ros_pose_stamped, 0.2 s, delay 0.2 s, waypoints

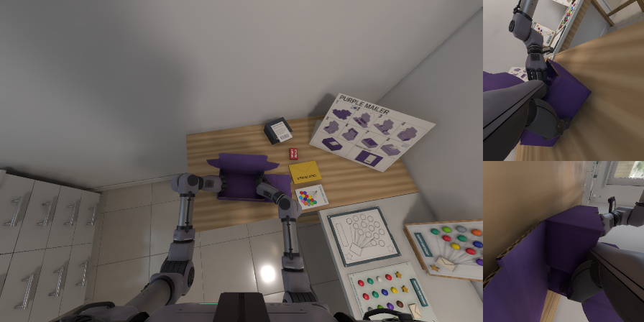R 436 -110 31, 86 -1 -52, -1 100 -3, 0, tips 8 40 123, 21 53 126, 5 52 124, -11 50 122, -28 47 109. L 407 120 21, 33 -15 -93, 18 98 -9, 5, tips 16 -45 122, 22 -65 124, 5 -64 123, -12 -63 121, -32 -66 109. Base. Head 0 69. Camera 217 0 856, 36 0 -93, 0 -100 0
right_pose: {position: {x: 0.4364, y: -0.1103, z: 0.0308}, orientation: {x: -0.012, y: 0.871, z: -0.011, w: 0.491}}
right_gripper: {position: 0.0000}
right_thumb: {thumb_x: 0.0076, thumb_y: 0.0404, thumb_z: 0.1228}
right_index: {index_x: 0.0210, index_y: 0.0535, index_z: 0.1259}
right_middle: {middle_x: 0.0050, middle_y: 0.0521, middle_z: 0.1245}
right_ring: {ring_x: -0.0110, ring_y: 0.0501, ring_z: 0.1217}
right_little: {little_x: -0.0281, little_y: 0.0471, little_z: 0.1086}
left_pose: {position: {x: 0.4067, y: 0.1201, z: 0.0209}, orientation: {x: 0.081, y: 0.979, z: -0.062, w: 0.175}}
left_gripper: {position: 0.0048}
left_thumb: {thumb_x: 0.0157, thumb_y: -0.0451, thumb_z: 0.1219}
left_index: {index_x: 0.0221, index_y: -0.0654, index_z: 0.1242}
left_middle: {middle_x: 0.0050, middle_y: -0.0643, middle_z: 0.1230}
left_ring: {ring_x: -0.0122, ring_y: -0.0633, ring_z: 0.1206}
left_little: {little_x: -0.0320, little_y: -0.0657, little_z: 0.1091}
base: {forward: 0.0000, left: 0.0000, turn_left: 0.000}
head: {pan: 0.001, tilt: 1.200}

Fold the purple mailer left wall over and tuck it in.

right_pose: {position: {x: 0.4330, y: -0.1091, z: 0.0193}, orientation: {x: -0.027, y: 0.859, z: -0.005, w: 0.511}}
right_thumb: {thumb_x: 0.0203, thumb_y: 0.0802, thumb_z: 0.0995}
right_index: {index_x: 0.0189, index_y: 0.0291, index_z: 0.1133}
right_middle: {middle_x: 0.0050, middle_y: 0.0437, middle_z: 0.1198}
right_ring: {ring_x: -0.0100, ring_y: 0.0442, ring_z: 0.1189}
right_little: {little_x: -0.0286, little_y: 0.0468, little_z: 0.1086}
left_pose: {position: {x: 0.4028, y: 0.1201, z: 0.0175}, orientation: {x: 0.077, y: 0.943, z: -0.024, w: 0.322}}
left_gripper: {position: 0.0000}
left_thumb: {thumb_x: 0.0157, thumb_y: -0.0481, thumb_z: 0.1209}
left_index: {index_x: 0.0231, index_y: -0.0664, index_z: 0.1242}
left_middle: {middle_x: 0.0050, middle_y: -0.0635, middle_z: 0.1225}
left_ring: {ring_x: -0.0123, ring_y: -0.0615, ring_z: 0.1196}
left_little: {little_x: -0.0318, little_y: -0.0660, little_z: 0.1091}
base: {forward: 0.0000, left: 0.0002, turn_left: -0.001}
head: {pan: -0.001, tilt: 1.200}
